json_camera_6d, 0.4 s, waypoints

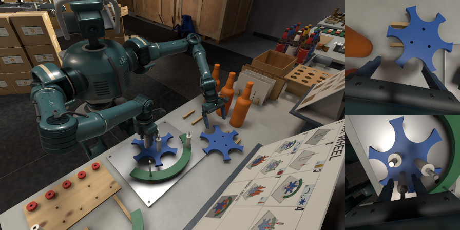R -119 115 830, -3 75 66, 70 49 -53, 48. L 234 35 983, 25 89 37, -83 40 -40, 110. Base. Camera 724, 3 -76 -65
{"right": {"position": [-0.119, 0.115, 0.830], "rotation": [0.717, -0.442, 0.540, 0.697, 0.487, -0.526], "gripper": 0.048}, "left": {"position": [0.234, 0.035, 0.983], "rotation": [0.505, 0.208, -0.838, -0.825, 0.402, -0.397], "gripper": 0.110}, "base": [0.000, 0.000, 0.000]}

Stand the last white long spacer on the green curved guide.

{"right": {"position": [-0.130, 0.088, 0.787], "rotation": [0.729, -0.433, 0.530, 0.684, 0.494, -0.537], "gripper": 0.048}, "left": {"position": [0.234, 0.035, 0.983], "rotation": [0.505, 0.208, -0.838, -0.825, 0.402, -0.397], "gripper": 0.110}, "base": [0.000, 0.000, 0.000]}
